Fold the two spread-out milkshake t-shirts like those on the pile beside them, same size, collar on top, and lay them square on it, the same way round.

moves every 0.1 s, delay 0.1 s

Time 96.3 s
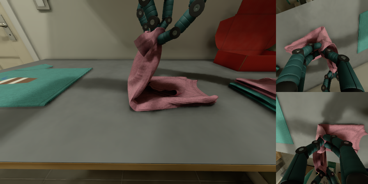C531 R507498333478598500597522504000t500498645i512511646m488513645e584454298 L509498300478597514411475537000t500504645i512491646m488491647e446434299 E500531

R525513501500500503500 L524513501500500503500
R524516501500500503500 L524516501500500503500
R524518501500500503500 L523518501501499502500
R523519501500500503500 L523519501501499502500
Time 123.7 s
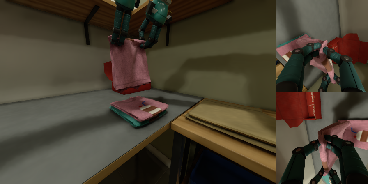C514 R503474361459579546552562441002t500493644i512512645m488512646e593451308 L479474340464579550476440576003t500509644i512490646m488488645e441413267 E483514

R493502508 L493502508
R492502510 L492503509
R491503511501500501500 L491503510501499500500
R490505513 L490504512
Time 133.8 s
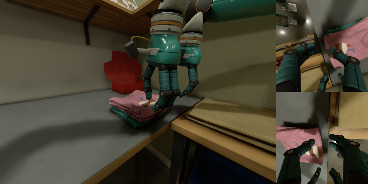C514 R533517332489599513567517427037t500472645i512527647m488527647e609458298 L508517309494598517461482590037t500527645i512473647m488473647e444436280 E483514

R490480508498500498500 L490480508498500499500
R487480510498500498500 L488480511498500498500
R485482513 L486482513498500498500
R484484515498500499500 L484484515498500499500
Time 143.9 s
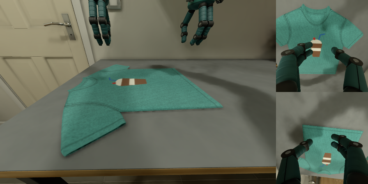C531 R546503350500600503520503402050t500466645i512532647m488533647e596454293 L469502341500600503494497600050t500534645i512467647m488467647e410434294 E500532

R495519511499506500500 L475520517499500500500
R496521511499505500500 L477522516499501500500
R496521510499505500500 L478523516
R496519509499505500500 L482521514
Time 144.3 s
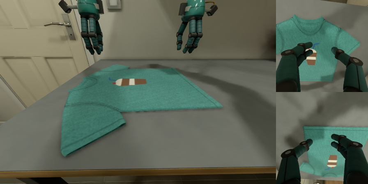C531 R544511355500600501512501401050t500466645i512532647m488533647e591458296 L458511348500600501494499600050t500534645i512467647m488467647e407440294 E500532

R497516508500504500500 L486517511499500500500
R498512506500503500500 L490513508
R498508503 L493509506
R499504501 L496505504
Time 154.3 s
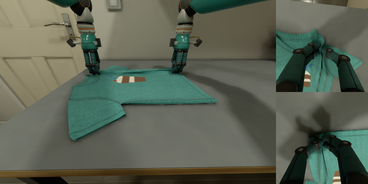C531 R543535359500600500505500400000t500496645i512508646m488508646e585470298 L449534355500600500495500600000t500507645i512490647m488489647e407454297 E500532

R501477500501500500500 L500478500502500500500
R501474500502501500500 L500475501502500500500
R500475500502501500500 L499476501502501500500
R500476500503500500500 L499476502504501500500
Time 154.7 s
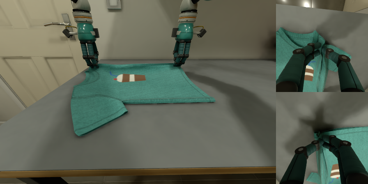C531 R543525359500600503504503400000t500497645i512508646m488508646e587466297 L449525356500600503496497600000t500507645i512490647m488489647e406450296 E500532

R500476500506500500500 L500476502506501500500
R500476501507500500500 L500475502507500500500
R500475503507501500500 L500476503507500501500
R500476505508501500500 L500476504507500501500
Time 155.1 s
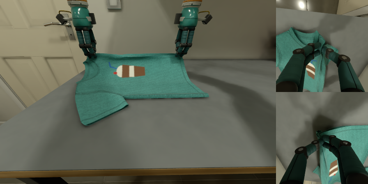C531 R543514360500599511504511401000t500497645i512508646m488508646e591461296 L449514357500599512496488599000t500507646i512490647m488490647e402444293 E500532

R500477505508500500500 L500478504507500500500
R500482504506500500500 L500482504506501500500
R500488503503500500500 L499488503504500500500
R500495502501500500500 L500494502502500500500
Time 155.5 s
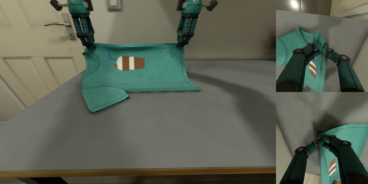C531 R543506362500598521503521402000t500497645i512508646m488508646e593456295 L449505359500598522497478598000t500507646i512490647m488490647e400440291 E500532

R500498501
hold
hold
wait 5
R500497500502500500500 L500496500501500500500
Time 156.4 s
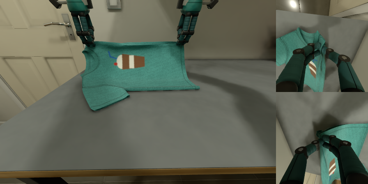C531 R543505362500598522503522402000t500497645i512508646m488508646e593456294 L449504359500597523497477597000t500507646i512490647m488490647e400439290 E500532

R500492501503500500500 L500492501503500500500e499494498
R501487502505501500500 L500487503505500500500e498490496
R501483502506501500500 L500483504506500500500
R500479503508500501500 L500479505507501500500
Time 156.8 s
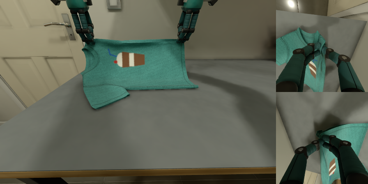C531 R543502363500597526503526404000t500497645i512508646m488508646e594454294 L449501360499596526497474596000t500507646i512491647m488490647e399437289 E500532

R500476505509500501500 L500477506509501500500
R500474506510501500500 L500474507510500500500
R500474506510501500500 L500474508510500501500
R500474507510501501500 L500474509509501501500
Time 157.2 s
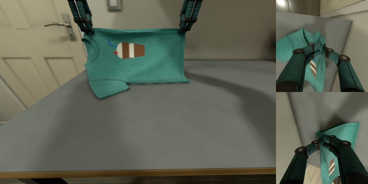C531 R543492365499592538502538408000t500497645i512508646m488508646e597451292 L449492363500592538498462592000t500507646i512491647m488490647e397433287 E500532

R500475508510501501500 L500474509509501500500
R500475508510500500500 L499476509510500500500
R500475508511500500500 L499476510511500500500i500522489
R500476509512500500500 L500476510512500500500
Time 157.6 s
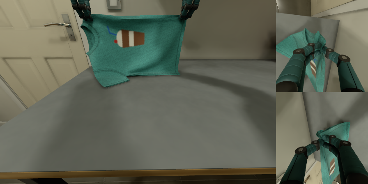C531 R543481368499586552501552415000t500497644i512508646m488508646e598447290 L449480367499586551499449586000t500507646i512491647m488490647e396430284 E500532

R500476510512500500500 L500476511512500500500
R501476511512500500500 L500476512512500500500e499492495
R501476511512500500500 L500476512513500500500
R500478512512500500500 L500477512513500501500
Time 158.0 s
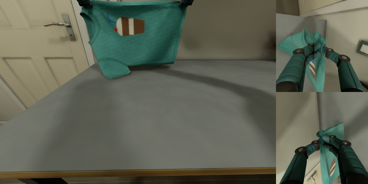C531 R543470373499575566501566425000t500497644i512508646m488508646e600445289 L449469372500576565499435576000t500507646i512491647m488490647e395427282 E500532

R500477513512500500500 L499477513512500500500
R500478514512501500500 L499479514512500500500
R500478514512501500500e499494499 L499479515512500500500
R500481513511500500500 L500482513510500500500
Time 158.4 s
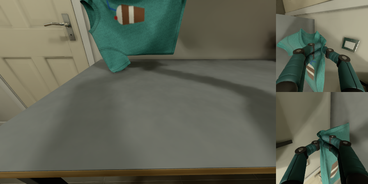C531 R543459379499562578501578438000t500497644i512508646m488508646e600444289 L448459378499562578499422562000t500507646i512491647m488490646e394426281 E500532

R501485511509500500500 L500485511508500500500
R500491508506500500500 L500490508506500500500
R500492506504500500500 L500492506505500500500
hold
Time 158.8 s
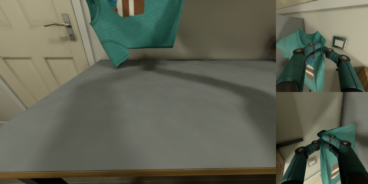C531 R542453384499551586501586449000t500497644i512508646m488508646e599443289 L448453383499552585499415552000t500507646i512491647m488490646e395426282 E500532

R500499501501500500500
hold
L500500500
hold
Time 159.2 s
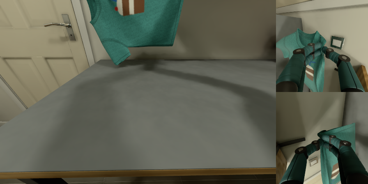C531 R542452385499550587501587450000t500497644i512508646m488508646e599443289 L448452384499550586499413550000t500507646i512491647m488490646e395426282 E500532

hold
hold
hold
hold
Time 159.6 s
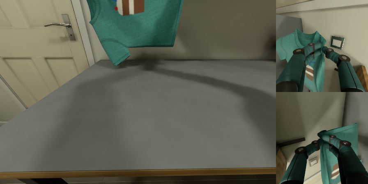C531 R542452385499550587501587450000t500497644i512508646m488508646e599443289 L448452384499550586499414550000t500507646i512491647m488490646e395426282 E500532

hold
hold
hold
hold
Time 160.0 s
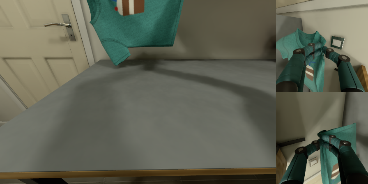C531 R542452385499550587501587450000t500497644i512508646m488508646e599443289 L448452384499550586499414550000t500507646i512491647m488490646e395426282 E500532

hold
R500501498 L500501498
R500502495499500501500 L500502495499500500500
R500504493498500501500 L500504492
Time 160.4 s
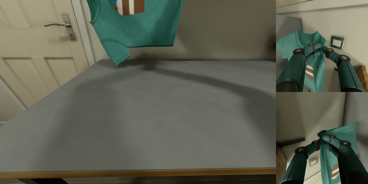C531 R542452385499550587501587450000t500497644i512508646m488508646e599443289 L449452383499550586499414550000t500507646i512491647m488490646e395426282 E500532

R500504491498500500500 L500504491498499500500
R500506489498500500500 L499506489497499500500
R501507487497500500500 L500506487497500500500
R501509486496500500500 L500508485497500500500
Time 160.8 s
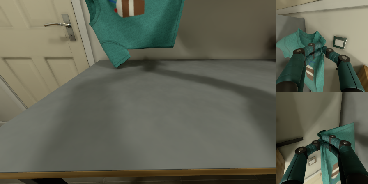C531 R542454381499552585500585448000t500497644i512508646m488508646e601443287 L449454380499553585499415553000t500507646i512491647m488490646e393426280 E500532

R500510485496500500500 L500510484497500500500
R500512483496500500500 L500512483496500500500
R500513482495500500500 L500513482495500500500
R500514481495500500500 L500515481495500500500e495498494
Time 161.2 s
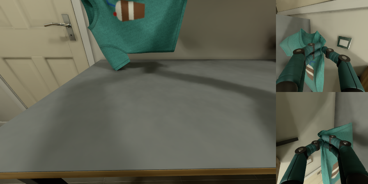C531 R543458375499556583500583444000t500497644i512508646m488508646e604444286 L449457374499556583499417556000t500507646i512491647m488490646e391427278 E500532

R500516480495500500500 L499516480495500500500
R501517480494500500500 L500517480494500500500
R500517481494500500500 L500517481494500500500
R500519482494500500500e506500495 L500519481494500500500
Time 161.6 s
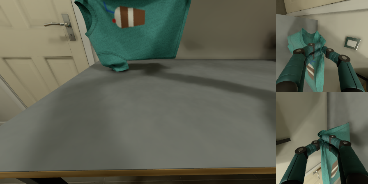C531 R543465365499563578500578437000t500497644i512508646m488508646e607445284 L449465364499563578499422563000t500507646i512491647m488490647e388426276 E500532

R500519482495500500500 L500519481494500500500
R500518481495500500500 L500519481494500500500
R500520481494500500500 L500520482495500500500
R500520482494500500500 L500520482495500500500
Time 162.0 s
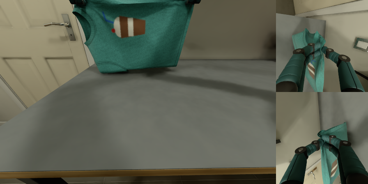C531 R543473357499569573500573431000t500497644i512508646m488508646e610446282 L449473356499569572499428569000t500507646i512491647m488490647e386428275 E500532

R500520482494500500500 L500520482494499500500
R500520482494499499500 L500520483494499500500e499500499
R501521482494500499500 L501520483494500500500
R501520483495500500500 L501519482494501500500
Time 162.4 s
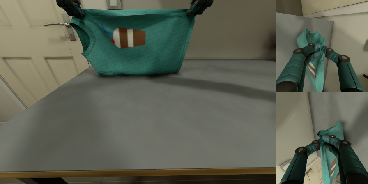C531 R543482349498575566501566425000t500497644i512508646m488508646e612448280 L449482348498575566498434575000t500507646i512491647m488490647e385429274 E500532

R500520482495500500500 L500521482494500500500
R500520482494500500500 L500520482495500500500
R500520482494500500500 L500519482495500500500
R500520482494500500500 L500519482494500500500
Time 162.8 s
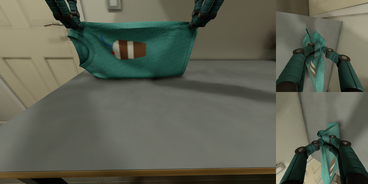C531 R543491341499580560501560420000t500497644i512508646m488508646e613450279 L449491340499580560499440580000t500507646i512491647m488490647e383431274 E500532

R500519482494500500500 L500519481493500500500
R500520482493500500500e503503498 L500520482493500500500
R500520482493500500500e502502498 L500520482493500500500e501502501
R500520483493500500500e501503499 L500520483493500500500
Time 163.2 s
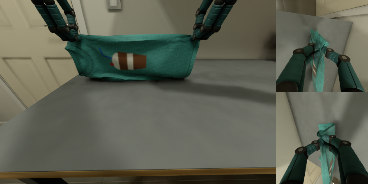C531 R543500333499585552501552415000t500497644i512508646m488508646e615452278 L449499332499585552499448585000t500507646i512491647m488490647e382433274 E500532

R500520483493500500500 L500519483494500500500
R500521482493500500500 L500521482493500500500
R500521482493500500500 L500521482493500500500
R500520483494500500500 L500520482493500500500
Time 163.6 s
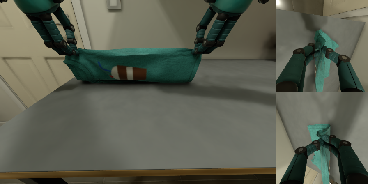C531 R543509325499590544501544410000t500497644i512508646m488508646e615454277 L449508324499590544499456590000t500507646i512491647m488490647e382435275 E500532

R500520482494500500500 L500520482493500499500
R500519482493500500500 L501519482493500499500
R500519482493500500500 L500518482494500500500
R501519481493500500500 L500518482494500500500
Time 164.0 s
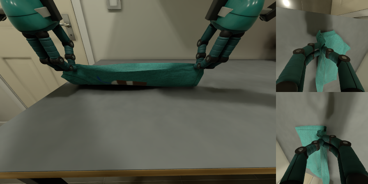C531 R543516318499593536501536407000t500497644i512508646m488508646e616458277 L449516317500593536499464593000t500507646i512491647m488490647e382438276 E500532

R501518481493500500500 L500518481493500500500e502503503
R500516481494500500500 L500516481494500500500
R500515482495500499500 L501514482495500500500
R500513483496500499500e500504500 L500513483495500500500
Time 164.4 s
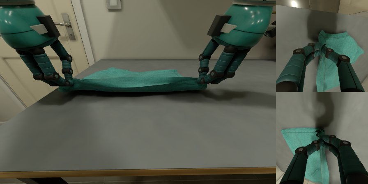C531 R543525308499597525501525403000t500497644i512508646m488508646e617461277 L449524308500597526499474597000t500507646i512491647m488490647e382440277 E500532

R500511484496499500500e500501499 L500511484496500500500
R500509486 L500509486497500500500
R501508487498500500500 L500508487498500500500
R501507489498501500500 L500506489498500500500
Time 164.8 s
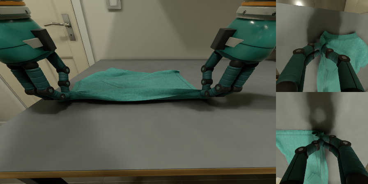C531 R543530301499598520502521402000t500497644i512508646m488508646e617463276 L450530301500598520499480598000t500507645i512491647m488490647e383442278 E500532

R500506490498500500500 L500506490498500500500
R500504492498500500500 L500505492
R500503494 L500503494499500500500
R500502497499500500500 L500501497
